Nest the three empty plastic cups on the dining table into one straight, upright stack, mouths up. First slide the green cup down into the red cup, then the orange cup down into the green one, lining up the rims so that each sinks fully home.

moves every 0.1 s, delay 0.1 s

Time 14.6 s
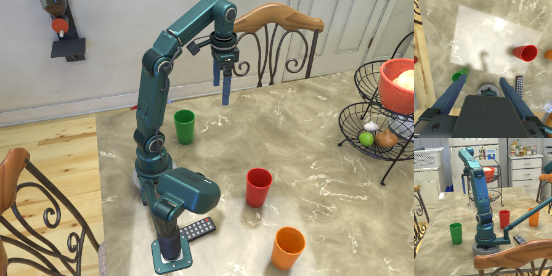C546 R511643432500600500525500403080

hold
R497503502500497500500
R491507506500493500500
R481516513500489500500
R471525521500485500500
R463534527500483500500
R459539530500481500500
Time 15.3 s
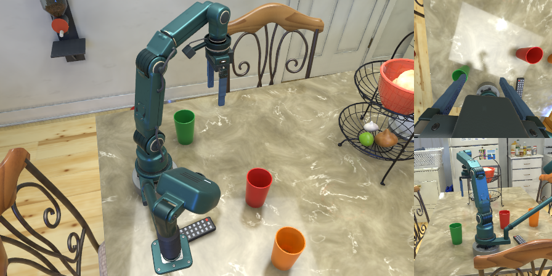C546 R507646435500600500533500406080

R457543530500481500500
R458545530501481501500
R460547528501481501500
R463548526501481501500
R471545520501484501500
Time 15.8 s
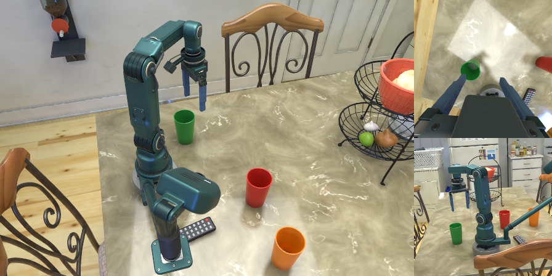C546 R490664448501600500558499419080

R480537514501489501500
R489525508500494501500
R495513504
R498505501500499500500
R500502500
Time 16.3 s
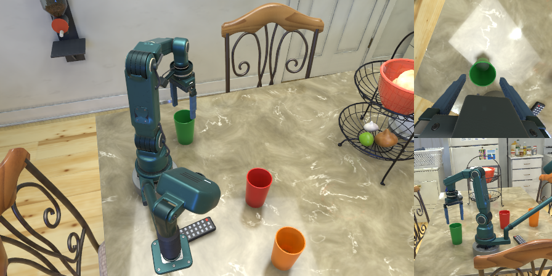C546 R482678453500600500570500429080

hold
hold
R500507500
R500514501
R500523500
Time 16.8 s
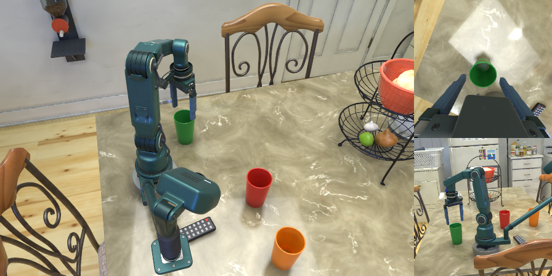C546 R482679453500600500570500429080

R500527500
R500524500
R500517500
R500509500
R500504500
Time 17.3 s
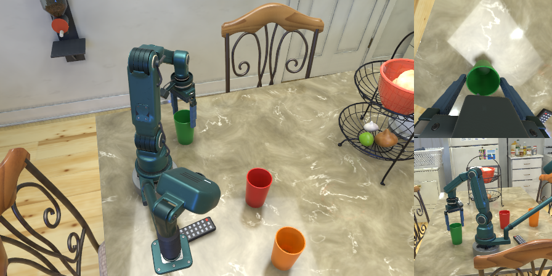C546 R481688453500600500570500429080

hold
R500500500501500500480
R500500500
hold
hold
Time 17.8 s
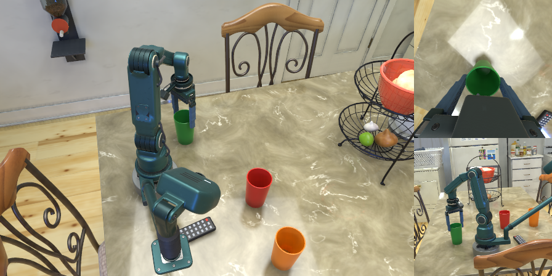C546 R481689453500600500570500429073

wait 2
R500491500500500500507
R502480498500501500500
R507464492500505500500
R515453484499510500500
R524450472499514500507
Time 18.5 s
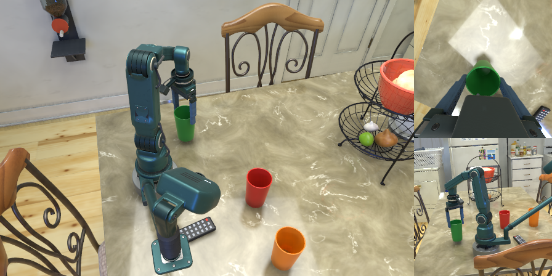C546 R483682452500600501568501427073

R533453463499517500500
R539460455500519500500
R542466451499519500500
R544472448499520499500
R545475446499519499500
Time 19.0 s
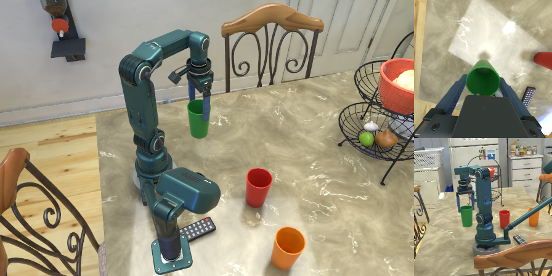C546 R496665437499600501549501413073

R546478445499519499500
R547480445499519499500
R547483444498520499500
R548485444498520500500
R548488444498520500500
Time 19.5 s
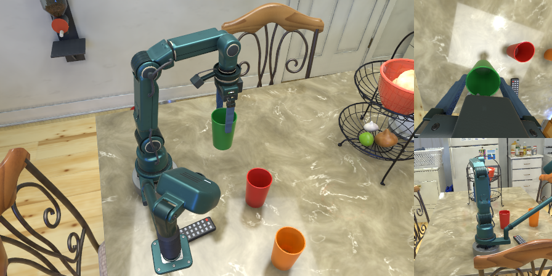C546 R515656415500600501524501403073

R548490444499519500500
R544495448499517499500
R540499453499516499500
R534504460499514499500
R527509468499513499500
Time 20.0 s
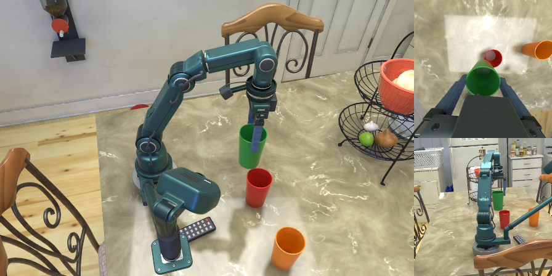C546 R531653397500600501502501400073

R519512477499510500500
R511510487499507500500
hold
hold
hold
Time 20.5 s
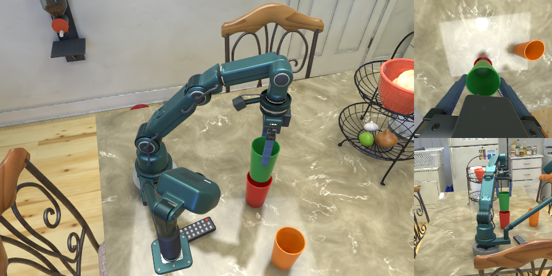C546 R539656388500600500488500401073

hold
R500507500501500500490
R500514500
R500524500
R500530500
R500533500
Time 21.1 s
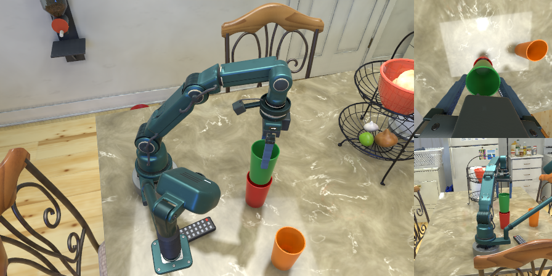C546 R539660388500600501488501401073

R499532500
R499526500
R499520500
R500515500
R500511500
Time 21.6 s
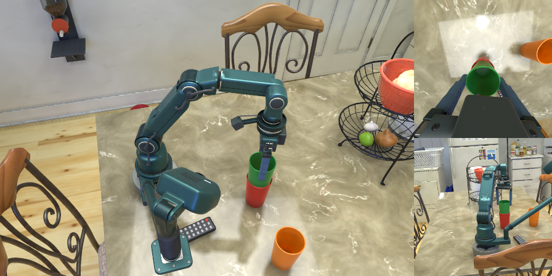C546 R539671388500600501488501401073

R500507500
hold
hold
hold
R500503500500500500510
hold
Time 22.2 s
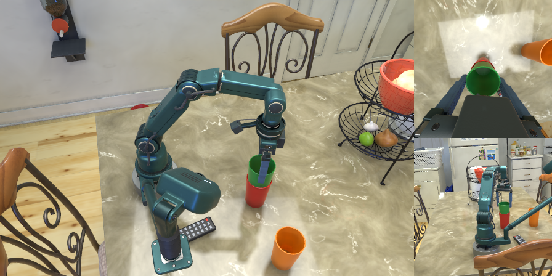C546 R539674388500600501488501401073

R500500500
R500490500
R500479499
R502464495499501499500
R504453489499503497500
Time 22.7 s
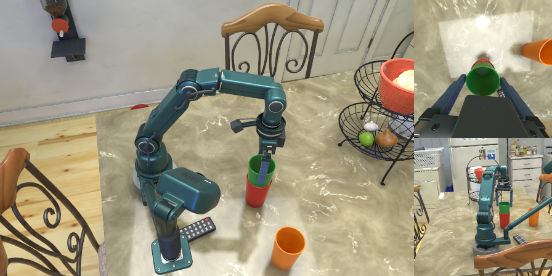C546 R539673388500600501488501401080

R509460472498506494500
R514476453497509491500
R519495437496511489500
R521508430496512488500
R522518429496512487500
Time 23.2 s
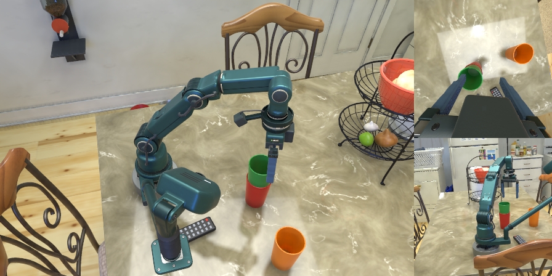C546 R543660375509600498480499402080

R521525430496512487500
R521531433495512487500
R519536437495512487500
R515536450496510489500
R511532466497507492500
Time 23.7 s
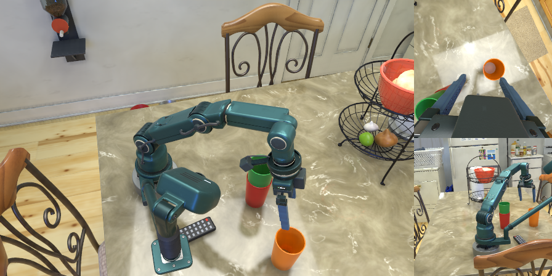C546 R551669348525596490464500407080

R506522482498504495500
R503513492
hold
hold
hold
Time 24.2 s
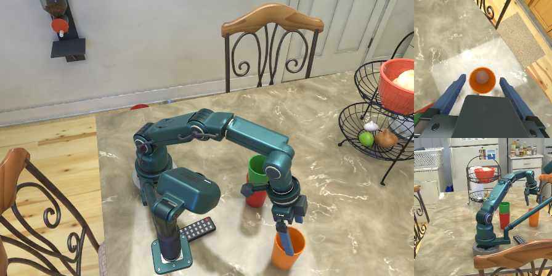C546 R554678339531594486458501409080

R500507500
R500514500
R500523500
R500527500
R500524500
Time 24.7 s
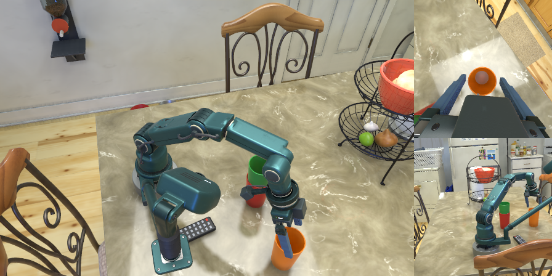C546 R554682339531594486458500409080

R500518500
hold
hold
hold
R500500500500500500480
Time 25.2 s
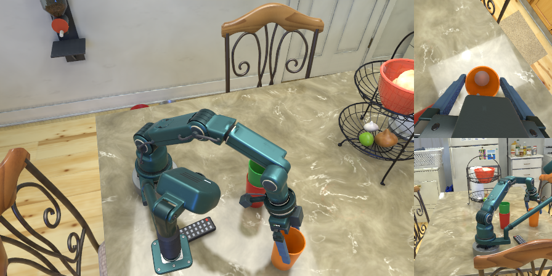C546 R554689339531594486458500409080

hold
hold
hold
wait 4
R500492500500500500507
R500482500
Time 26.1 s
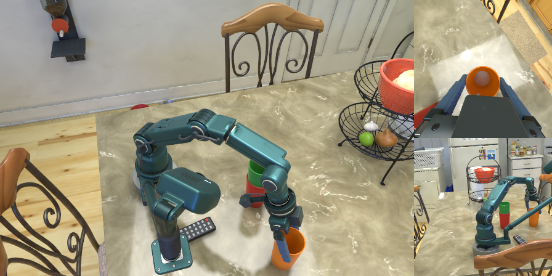C546 R554689339531594486458500409073

R499464502
R498450504500499500500
R495440509500497500507
R492437515500495500500
R489439523500494500500
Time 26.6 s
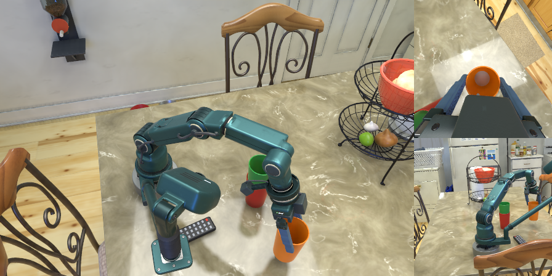C546 R554675340531594486459500409073

R486442530500492500500
R483446538500491500500
R481449543500490500500
R480454549500491500500
R481458552500491500500
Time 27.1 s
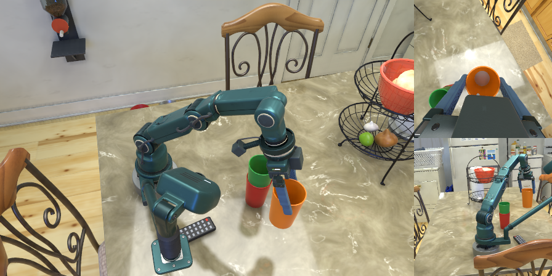C546 R548651352533594489469500405073

R482464557501491501500
R484470560501490501500
R488482561501490501500
R493495559501491500500
R497508547501493500500
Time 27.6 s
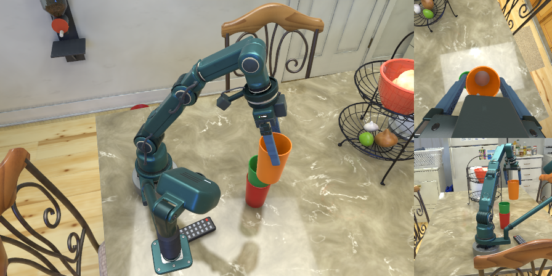C546 R541636375533594493481499402073

R500517531501495500500
R500517516
R500512506500498500500
hold
hold
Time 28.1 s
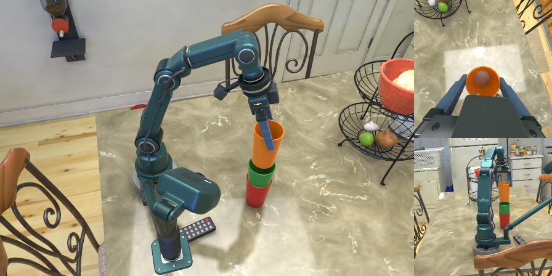C546 R541640387534594496488500401073

hold
hold
R501507500500500500490
R501514500
R501523500
R501529500
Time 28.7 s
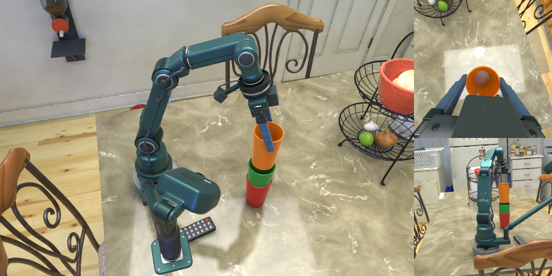C546 R541642387534594496488500401073

R500533500
R499533500
R499527500
R499520500
R500514500
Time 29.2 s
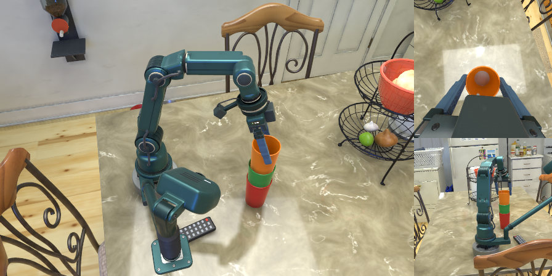C546 R541654387534594496488500401073

R500511500
R500507500
R500504500
hold
hold
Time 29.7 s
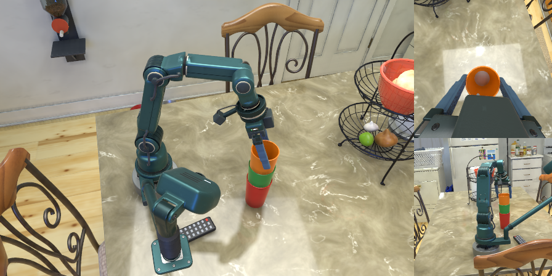C546 R541659388534594496488500401073

hold
R500502500500500500510
hold
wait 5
R500500500
R500495500
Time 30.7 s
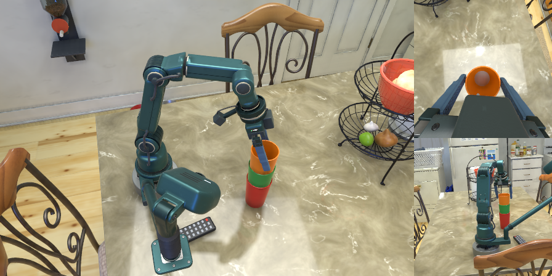C546 R541660388534594496488500401080

R500487500
R500472500
R500458500
R497447501
R490443502
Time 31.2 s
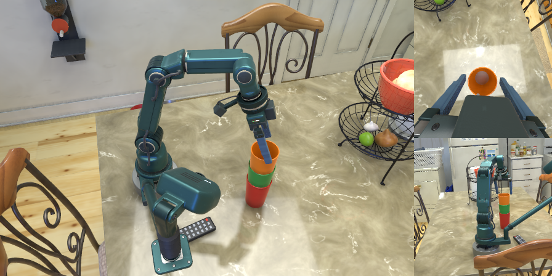C546 R541650388534594496488500401080

R485447503
R483457504
R485470504
R490483503
hold
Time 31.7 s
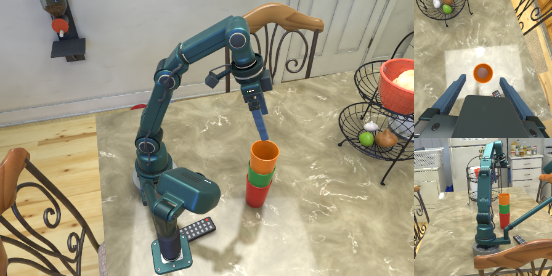C546 R536632389534594496488500401080

R498498500
hold
hold
hold
hold
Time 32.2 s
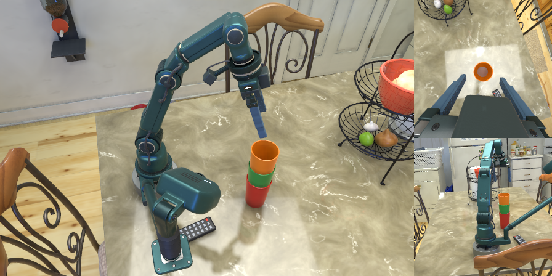C546 R535631389534594496488500401080

hold
hold
hold
hold
hold
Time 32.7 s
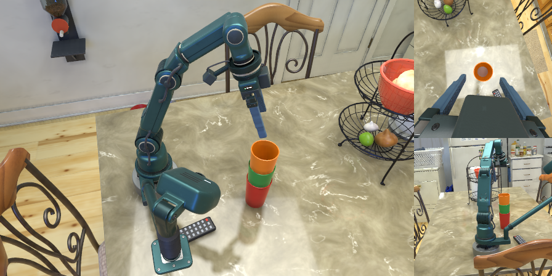C546 R535631389534594496488500401080

done
